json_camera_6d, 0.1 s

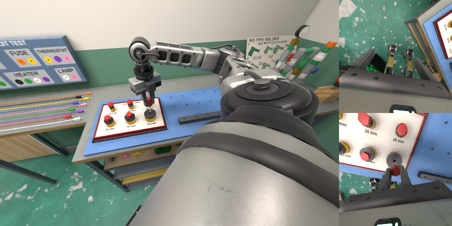R -90 -49 498, 0 70 72, 78 -45 44, 24. L -338 108 114, 0 70 72, 60 -58 56, 110. Base. Head -53 46. Camera 1214, 0 -70 -72
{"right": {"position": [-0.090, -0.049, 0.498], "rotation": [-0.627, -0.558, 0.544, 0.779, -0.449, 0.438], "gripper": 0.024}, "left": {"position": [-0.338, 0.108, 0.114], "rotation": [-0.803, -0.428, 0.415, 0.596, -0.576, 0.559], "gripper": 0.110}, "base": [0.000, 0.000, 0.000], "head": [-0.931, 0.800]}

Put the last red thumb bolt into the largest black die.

{"right": {"position": [-0.095, -0.049, 0.498], "rotation": [-0.667, -0.534, 0.520, 0.745, -0.477, 0.466], "gripper": 0.001}, "left": {"position": [-0.338, 0.108, 0.114], "rotation": [-0.803, -0.428, 0.415, 0.596, -0.576, 0.559], "gripper": 0.110}, "base": [0.000, 0.000, 0.000], "head": [-0.929, 0.800]}
